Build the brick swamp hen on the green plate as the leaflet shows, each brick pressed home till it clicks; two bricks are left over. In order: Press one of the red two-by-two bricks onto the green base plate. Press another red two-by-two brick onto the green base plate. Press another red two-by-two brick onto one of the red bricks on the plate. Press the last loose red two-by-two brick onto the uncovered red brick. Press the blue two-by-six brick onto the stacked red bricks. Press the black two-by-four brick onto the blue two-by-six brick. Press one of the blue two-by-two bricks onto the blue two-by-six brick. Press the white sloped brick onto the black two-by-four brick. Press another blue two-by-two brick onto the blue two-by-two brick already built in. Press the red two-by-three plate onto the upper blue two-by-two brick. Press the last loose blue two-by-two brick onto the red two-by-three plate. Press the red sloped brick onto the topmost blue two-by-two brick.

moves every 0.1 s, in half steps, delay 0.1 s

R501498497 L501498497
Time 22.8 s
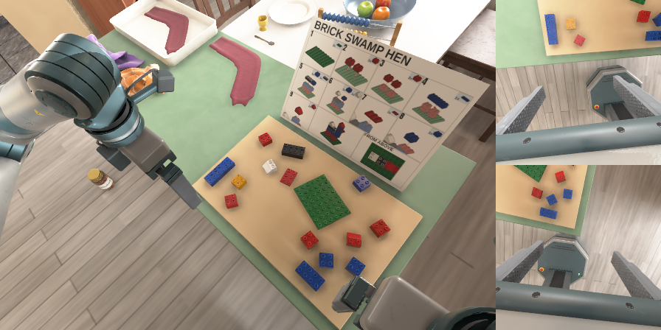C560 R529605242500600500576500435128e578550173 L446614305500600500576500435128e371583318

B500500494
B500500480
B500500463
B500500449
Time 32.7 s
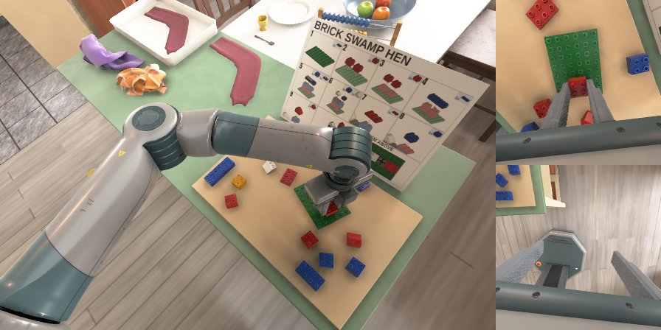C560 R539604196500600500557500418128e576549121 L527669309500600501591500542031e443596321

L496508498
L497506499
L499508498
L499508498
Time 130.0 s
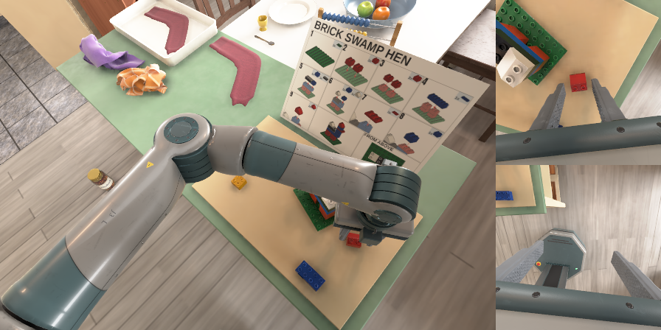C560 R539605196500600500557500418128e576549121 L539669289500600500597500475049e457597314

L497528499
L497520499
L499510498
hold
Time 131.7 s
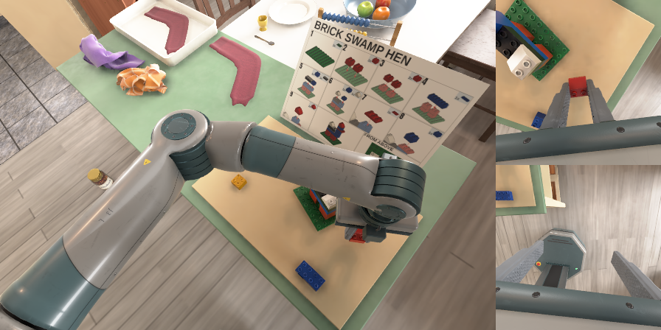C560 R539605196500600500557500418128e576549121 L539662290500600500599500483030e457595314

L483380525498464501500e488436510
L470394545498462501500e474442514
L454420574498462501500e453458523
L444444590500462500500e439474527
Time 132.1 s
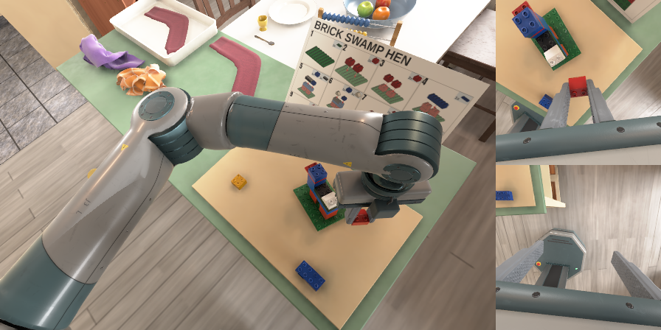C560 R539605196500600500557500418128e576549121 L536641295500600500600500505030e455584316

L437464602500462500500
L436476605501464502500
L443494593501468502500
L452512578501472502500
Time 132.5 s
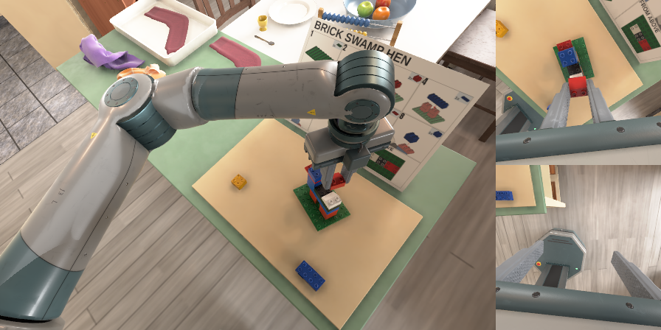C560 R538605196500600500557500418128e576549121 L525635314500600499596500528030e442580321

L467526549503478501500
L482528528502484499500
L494520509
hold
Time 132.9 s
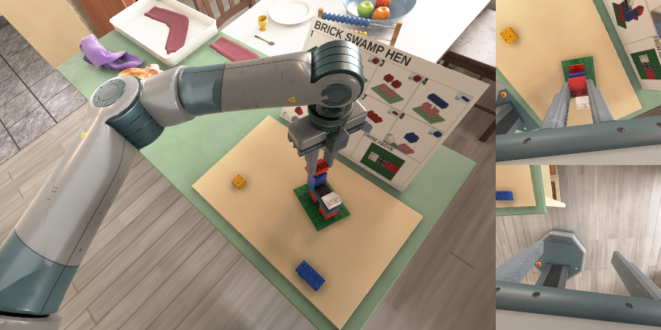C560 R538605197500600500557500418128e576549121 L520639322500600500591500541030e435582324

hold
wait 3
L498500497
L498504494
L497506495
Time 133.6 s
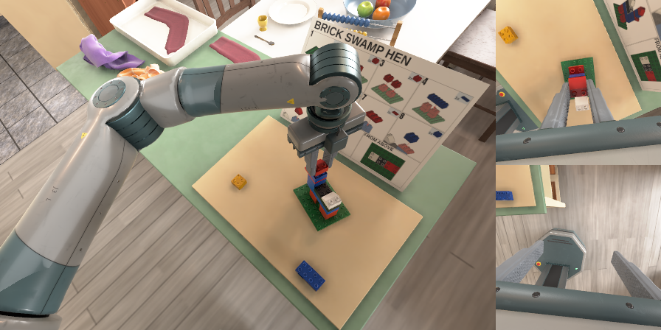C560 R538605197500600500557500418128e576549121 L520640323500600500591500541030e435583324

L498508497
L499508498
L499508498
L499510498
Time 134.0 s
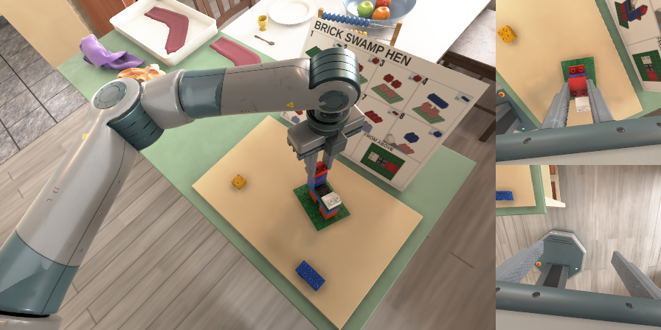C560 R538605196500600500557500418128e576549121 L519641322500600500591500541030e434583324

L499514498
L499518498
L499522498
L499516498
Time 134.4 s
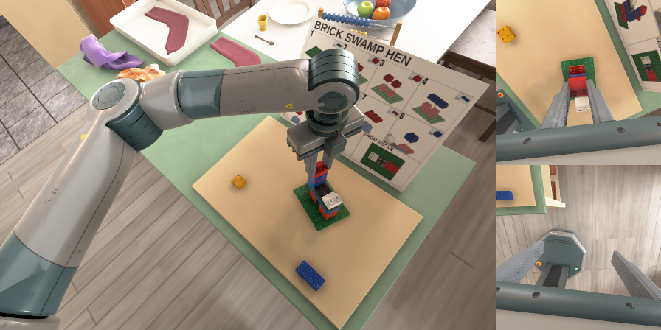C560 R538604196500600500557500418128e576549121 L519641322501600501591499541030e434584324

L499508498
hold
hold
hold
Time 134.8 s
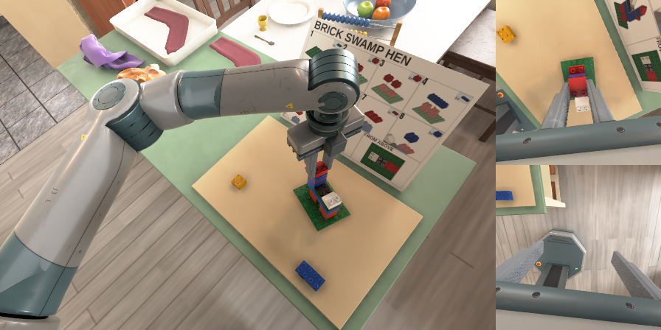C560 R538605196500600500557500418128e576549122 L520641322501600501591499541030e434584324

hold
hold
L498498497
L498492497
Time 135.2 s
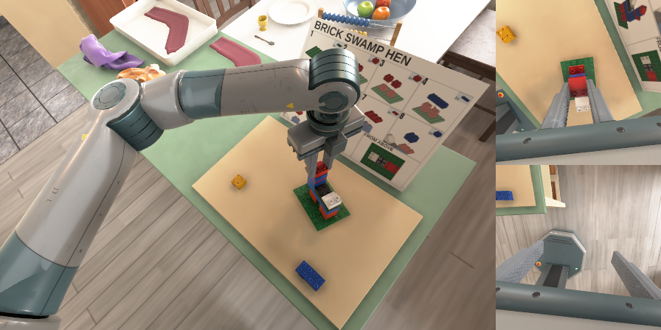C560 R538605196500600500557500418128e576549121 L520641322501600501591499541030e435584324

hold
L499494498
L499498498
L499502498
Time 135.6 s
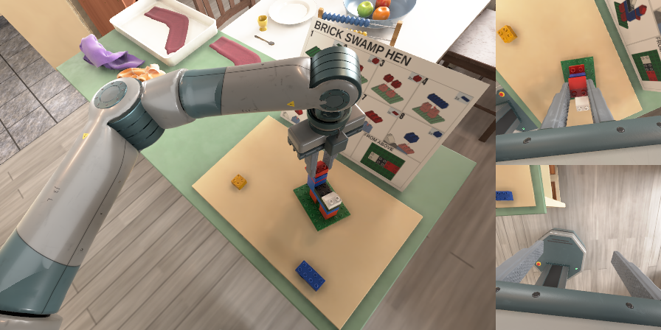C560 R538605197500600500557500418128e576549121 L520641322500600500591500541030e435583324

L499506498
L499510498
L499512498
L499516498
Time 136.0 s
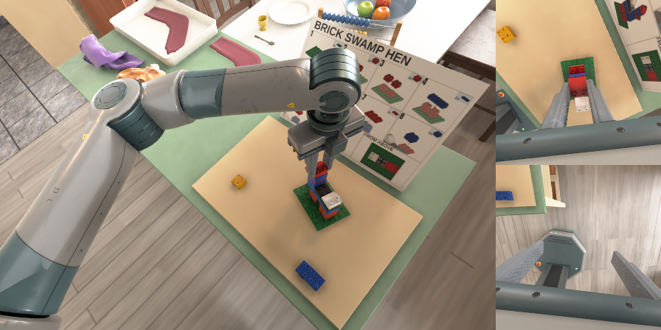C560 R538604196500600500557500418128e576549121 L520641322501600500591499541030e435583324

L499520498
hold
L499508498
L499502498
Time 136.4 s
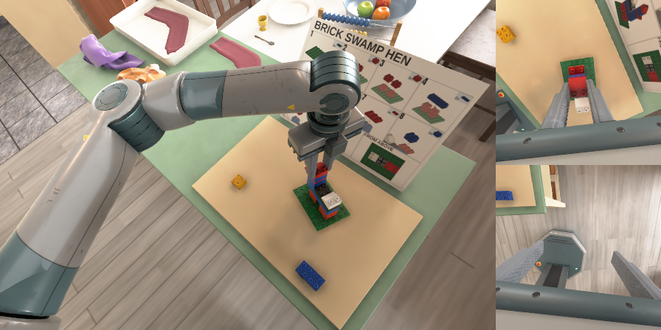C560 R538605196500600500557500418128e576549121 L520642322500600500591500541030e435584324

L499500498
hold
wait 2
L499500498500500500529
hold
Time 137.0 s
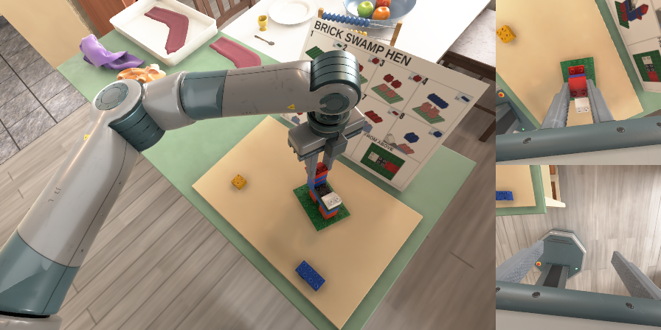C560 R538605196500600500557500418128e576549121 L520642322500600500591500541030e435584324

hold
hold
L498488497
L498472497
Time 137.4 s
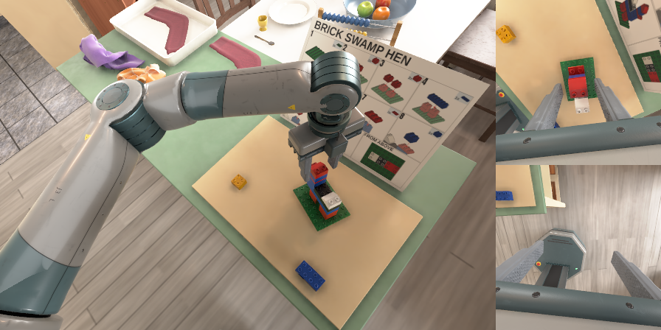C560 R539605197500600500557500418128e576549121 L520643322500600500591500541059e435584324

L496446498
L496416498
L482400490
L457396477e473446503
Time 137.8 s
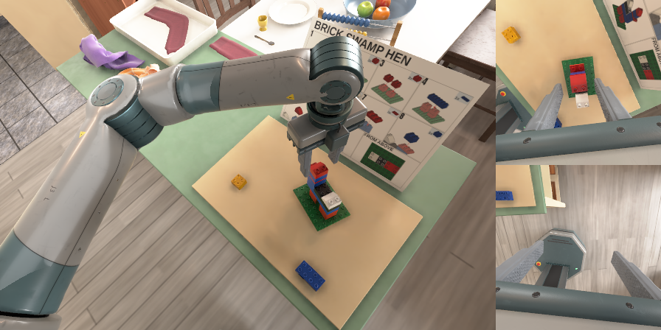C560 R538605197500600500557500418128e576549121 L519635322500600500591500541059e435580324

L425422464e442444509
L400460454e416462513
L393494452
L402514453
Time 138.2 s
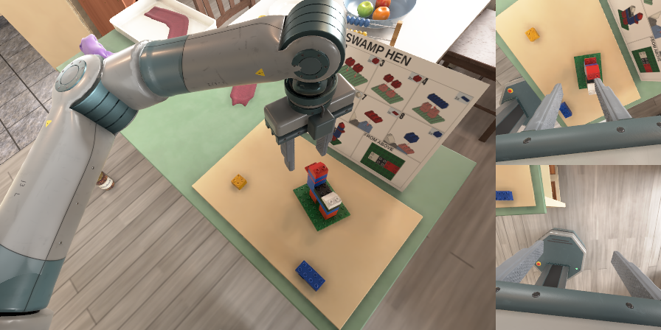C560 R538605196500600500557500418128e576549121 L508620317501600501591499541059e425571325

L424522463
L448524474
L470520483
hold
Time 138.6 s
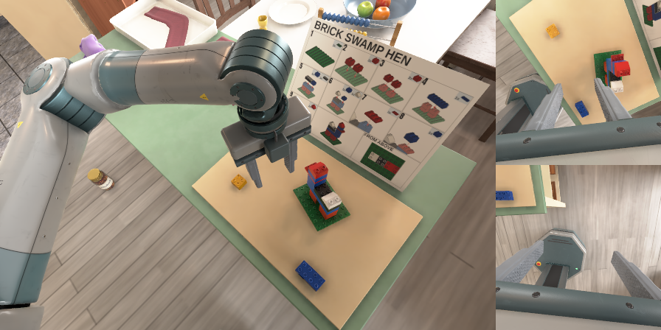C560 R538604197500600500557500418128e576549121 L494623311501600501591499541059e412573327

hold
hold
hold
hold
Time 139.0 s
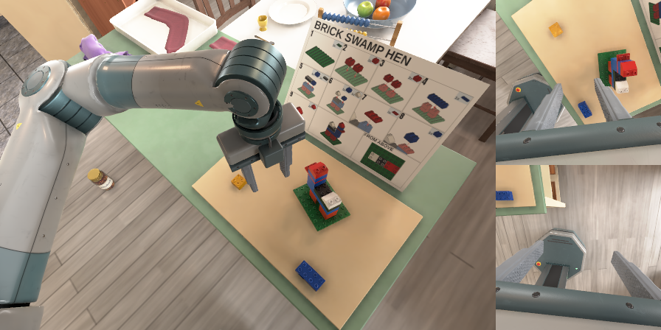C560 R538605197500600500557500418128e576549121 L492625310500600500591500541059e411574327

hold
hold
hold
hold
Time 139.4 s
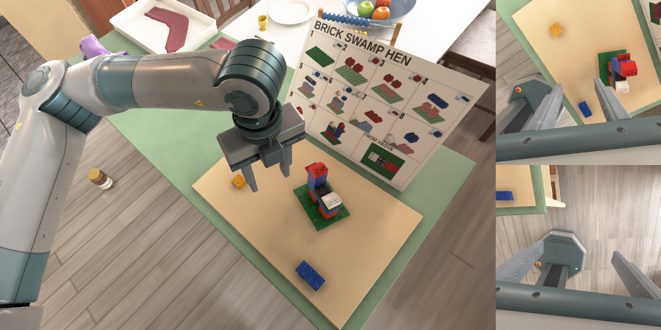C560 R538605197500600500557500418128e576549121 L492625310500600500591500541059e411574327

hold
hold
hold
hold
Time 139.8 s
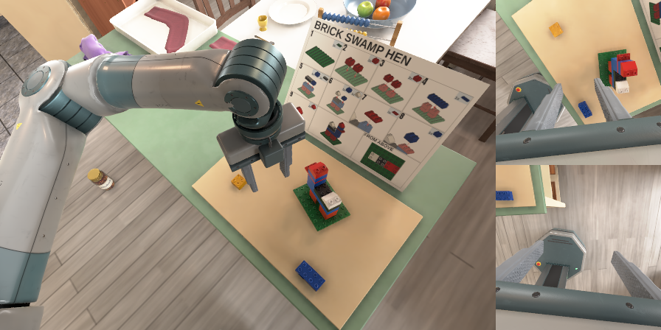C560 R538605197500600500557500418128e576549121 L492625310500600500591500541059e411574327

done
